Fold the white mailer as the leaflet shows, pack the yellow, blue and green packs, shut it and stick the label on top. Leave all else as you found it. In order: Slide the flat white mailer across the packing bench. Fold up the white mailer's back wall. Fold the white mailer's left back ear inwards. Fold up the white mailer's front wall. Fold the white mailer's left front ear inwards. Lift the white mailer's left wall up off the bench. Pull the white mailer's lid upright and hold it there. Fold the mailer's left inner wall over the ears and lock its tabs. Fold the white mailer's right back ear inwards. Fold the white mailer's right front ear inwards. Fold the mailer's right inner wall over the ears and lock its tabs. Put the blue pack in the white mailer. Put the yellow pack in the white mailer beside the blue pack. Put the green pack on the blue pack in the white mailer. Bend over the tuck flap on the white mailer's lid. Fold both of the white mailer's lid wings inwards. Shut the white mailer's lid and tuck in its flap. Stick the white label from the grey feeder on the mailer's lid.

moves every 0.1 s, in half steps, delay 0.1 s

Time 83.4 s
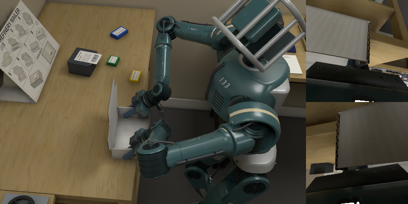C546 R479789514431572506498506400011e522722580 L480790461437578503495500400009e507706397

hold
hold
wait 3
R490514507
R490524507
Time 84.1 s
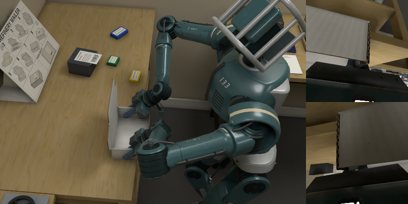C546 R479789514430572505498505400010e523722581 L480790461437578503495500400009e507706397

R490532509
R490542509
R491544509
hold
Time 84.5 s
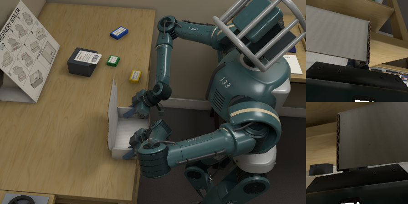C546 R478790514430571504498504400010e523722581 L480790461437578502496500400010e507706397

hold
hold
R490530513508504501505 L504516506502504496505
R488518517504504500500 L501508513501504498500
